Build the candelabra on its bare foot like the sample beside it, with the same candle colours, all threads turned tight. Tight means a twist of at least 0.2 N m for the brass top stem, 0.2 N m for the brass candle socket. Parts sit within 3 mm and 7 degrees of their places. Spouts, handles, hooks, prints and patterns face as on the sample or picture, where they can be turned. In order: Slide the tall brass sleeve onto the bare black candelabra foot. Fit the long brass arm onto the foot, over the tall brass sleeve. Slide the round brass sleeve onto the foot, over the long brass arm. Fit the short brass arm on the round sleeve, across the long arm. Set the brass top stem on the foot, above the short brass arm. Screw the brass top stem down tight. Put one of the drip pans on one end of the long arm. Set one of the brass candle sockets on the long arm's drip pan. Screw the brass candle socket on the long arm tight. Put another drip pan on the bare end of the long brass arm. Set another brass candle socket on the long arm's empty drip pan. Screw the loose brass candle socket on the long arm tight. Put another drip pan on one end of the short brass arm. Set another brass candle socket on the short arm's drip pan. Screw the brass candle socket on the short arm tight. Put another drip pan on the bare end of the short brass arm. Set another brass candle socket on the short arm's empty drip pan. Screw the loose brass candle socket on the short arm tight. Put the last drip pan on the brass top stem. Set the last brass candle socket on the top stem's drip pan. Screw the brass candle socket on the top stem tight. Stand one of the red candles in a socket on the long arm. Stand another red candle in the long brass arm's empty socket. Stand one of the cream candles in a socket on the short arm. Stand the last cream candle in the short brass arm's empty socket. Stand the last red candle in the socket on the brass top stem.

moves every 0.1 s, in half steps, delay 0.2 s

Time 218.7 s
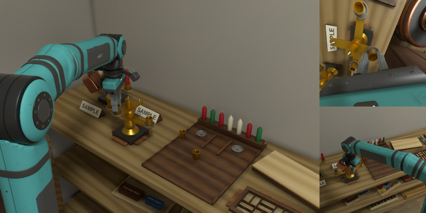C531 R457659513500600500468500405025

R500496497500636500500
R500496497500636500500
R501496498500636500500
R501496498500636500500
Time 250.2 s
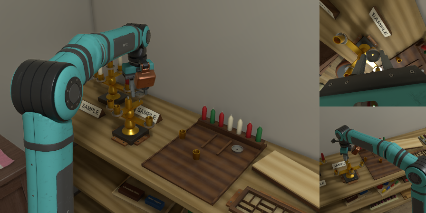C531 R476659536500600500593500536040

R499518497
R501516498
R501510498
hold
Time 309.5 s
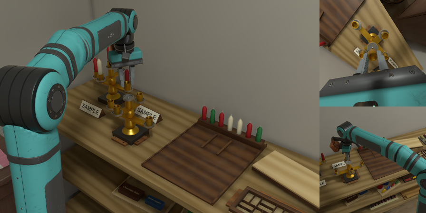C531 R466642525500600501406500465026

R499528497
R499522497
R499518497
hold
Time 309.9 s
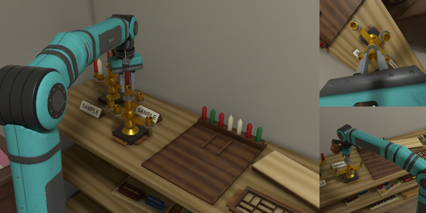C531 R466648525500600500406500465026

hold
hold
R501498498500542500500
R501500498502586501500
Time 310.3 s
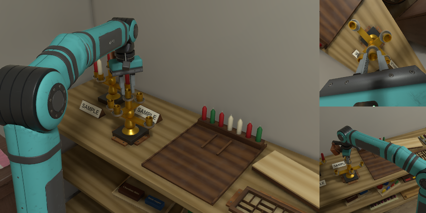C531 R466650525500600500406500465026

R501500498502618501500
R500500498502626500500
R500500498500628500500
R500500498500628500500
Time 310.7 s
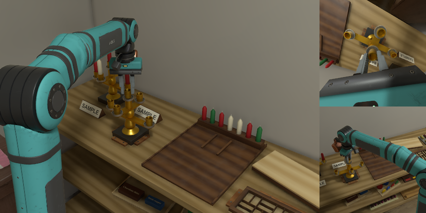C531 R466650525500600500401500514026

R501500497500628500500
R500500497500628500500
R500500497500628500500
R499500497500628500500
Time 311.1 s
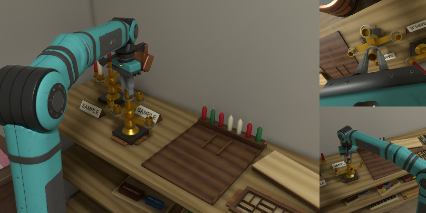C531 R466650525500600500440500580026

R499500497500626500500
R500500498500626500500
R500500498500628500500
R500500498500628500500
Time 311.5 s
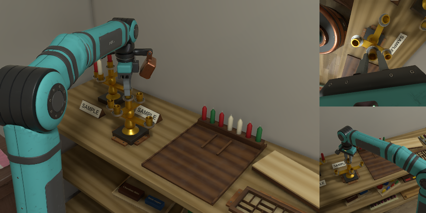C531 R466650525500600500513500599026

R499500498500628500500
R499500498500628500500
R500500497500628500500
R499500497500620500500
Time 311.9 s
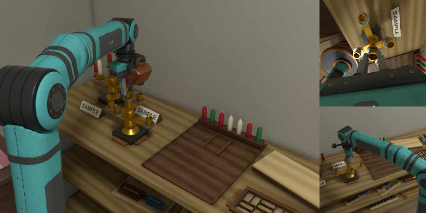C531 R466650525500600500579500561026

R499500497500584500500
hold
R500500498500512500500
hold
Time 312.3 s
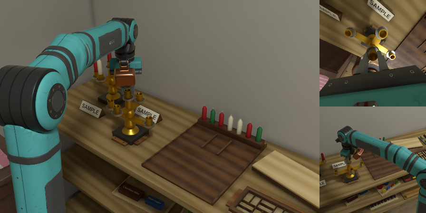C531 R466650525500600500600500502026

hold
R500496498
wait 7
R500496498500492500510
R500498498500454500500
R500498498500410500500
